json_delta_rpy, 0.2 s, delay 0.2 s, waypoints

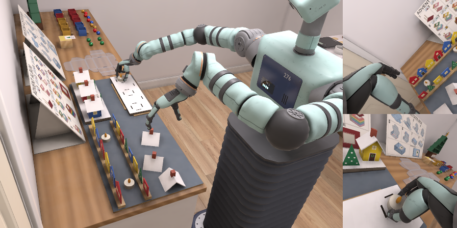R 427 -681 37, 27 15 -95, 50 -87 0, 21, tips 13 16 105, 13 62 106, 5 37 53. L 497 -4 283, 0 0 -100, -100 0 0, 81, tips 13 10 103, 18 -89 104, 3 -90 105. Base. Camera 813 634 849, -37 -70 -60, -91 41 8

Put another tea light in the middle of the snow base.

{"right": {"position": {"x": 0.3, "y": 0.4, "z": 15.5}, "grip": 0.38, "thumb": {"thumb_x": -0.1, "thumb_y": -6.6, "thumb_z": 0.0}, "index": {"index_x": 0.0, "index_y": 6.4, "index_z": -0.2}, "middle": {"middle_x": 0.0, "middle_y": 0.0, "middle_z": 5.0}}, "left": {"position": {"x": -0.7, "y": -0.2, "z": 0.3}, "rotation": {"roll": 0.0, "pitch": -0.1, "yaw": 0.0}}, "base": {"forward": 0.5, "left": 0.0, "turn_left": 0.0}}
